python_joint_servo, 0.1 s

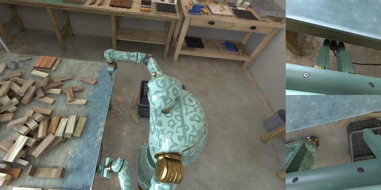R joints 59 79 -38 91 122 -119 49, 472 -535 857, 0 0 -100, -2 -100 0, 110. L joints 37 41 -70 117 8 -84 104, 491 160 665, 77 -1 -64, -1 -100 0, 15. Torso joints 201. Base. Camera 292 403 1788, -7 -62 -78, -100 -1 10
right.servo_j([1.035, 1.370, -0.670, 1.581, 2.131, -2.083, 0.863])
right.gripper.move(0.110)
left.servo_j([0.638, 0.708, -1.230, 2.042, 0.144, -1.463, 1.811])
left.gripper.move(0.015)
torso.move(0.201)
base.move(0.000, 0.000, 0.000)

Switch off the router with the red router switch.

left.servo_j([0.637, 0.709, -1.230, 2.042, 0.145, -1.462, 1.811])
left.gripper.move(0.011)
